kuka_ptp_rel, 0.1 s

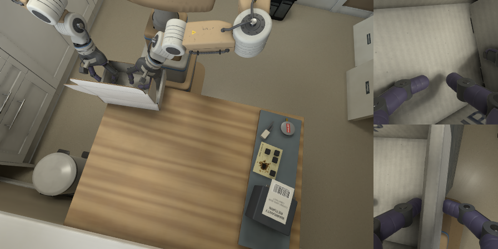R joints 86 31 -98 112 -65 -20 -108, 391 -140 857, 24 23 -94, 13 -97 -20, 18, tips 0 -22 145, 0 13 144. L joints 82 13 -102 103 -46 -24 -106, 374 -28 852, 24 -49 -84, -14 -87 47, 19, tips 0 20 146, 0 -15 144. Torso joints 493. Base. Camera 703 215 1547, -28 -2 -96, -21 98 5

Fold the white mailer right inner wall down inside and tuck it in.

R: PTP_REL {A1 -1.16, A2 2.59, A3 0.59, A4 0.12, A5 2.94, A6 1.24, A7 -3.84}
R: GRIP(3.2)
L: GRIP(60.3)
